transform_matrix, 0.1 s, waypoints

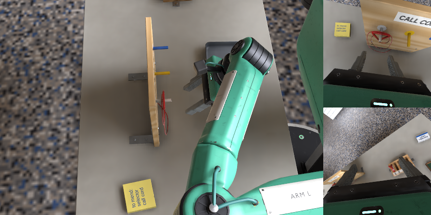R 344 -570 368, 77 4 -64, -27 -88 -38, 110. L 433 -49 182, 61 -4 -79, -7 -100 0, 56. Base. Camera 529 452 1122, -2 -46 -89, -99 11 -4
right matrix: 0.583 -0.274 0.765 0.344 -0.466 -0.884 0.038 -0.570 0.666 -0.378 -0.643 0.368; gripper: 0.110
left matrix: 0.793 -0.068 0.606 0.433 -0.056 -0.998 -0.039 -0.049 0.607 -0.003 -0.795 0.182; gripper: 0.056
base: 0.000 0.000 0.000

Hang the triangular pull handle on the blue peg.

right matrix: 0.582 -0.274 0.766 0.344 -0.465 -0.885 0.037 -0.569 0.667 -0.378 -0.642 0.368
left matrix: 0.793 -0.068 0.606 0.443 -0.055 -0.998 -0.039 -0.050 0.607 -0.003 -0.795 0.182
